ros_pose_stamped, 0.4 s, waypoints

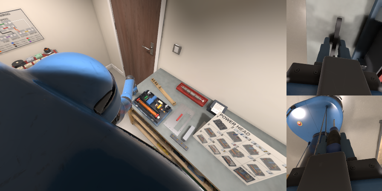R 139 -219 797, 0 0 -100, -9 -100 0, 30. L 466 559 845, 10 0 -100, -1 -100 0, 23. Base. Head 44 56. Camera 81 49 1728, 40 39 -83, 70 -72 0
right_pose: {position: {x: 0.1394, y: -0.2194, z: 0.7970}, orientation: {x: -0.999, y: 0.043, z: -0.001, w: 0.001}}
right_gripper: {position: 0.0298}
left_pose: {position: {x: 0.4657, y: 0.5588, z: 0.8448}, orientation: {x: 0.999, y: -0.005, z: 0.049, w: 0.001}}
left_gripper: {position: 0.0230}
base: {forward: 0.0000, left: 0.0000, turn_left: 0.000}
head: {pan: 0.769, tilt: 0.975}

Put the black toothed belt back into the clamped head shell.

right_pose: {position: {x: 0.1395, y: -0.2193, z: 0.7971}, orientation: {x: -0.999, y: 0.038, z: 0.000, w: -0.001}}
right_gripper: {position: 0.0001}
left_pose: {position: {x: 0.4663, y: 0.5588, z: 0.8449}, orientation: {x: 0.999, y: -0.010, z: 0.049, w: 0.001}}
left_gripper: {position: 0.0000}
base: {forward: 0.0000, left: -0.0001, turn_left: 0.001}
head: {pan: 0.766, tilt: 0.962}
